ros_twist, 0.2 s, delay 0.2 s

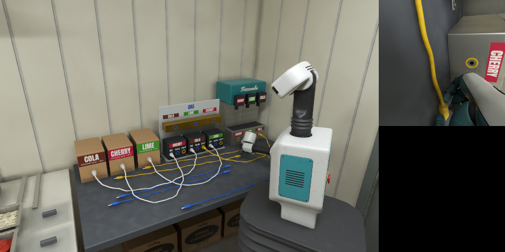R 380 -744 2, -34 -64 -68, 88 -47 0, 11, tips 17 28 106, 17 66 108, 6 43 74, -10 40 66, -22 39 60. Base. Camera -53 824 753, 49 -80 -35, -86 -52 0

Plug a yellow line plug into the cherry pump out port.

twist: {linear: {x: 0.000, y: 0.000, z: 0.005}, angular: {x: 0.00, y: 0.00, z: 0.00}}
gripper: {position: 0.004}
thumb: {thumb_x: -0.005, thumb_y: -0.002, thumb_z: 0.000}
index: {index_x: 0.000, index_y: 0.000, index_z: 0.000}
middle: {middle_x: 0.000, middle_y: 0.000, middle_z: 0.000}
ring: {ring_x: 0.000, ring_y: 0.000, ring_z: 0.000}
little: {little_x: 0.000, little_y: 0.000, little_z: 0.000}
cmd_vel: {linear: {x: 0.000, y: 0.000}, angular: {z: 0.00}}
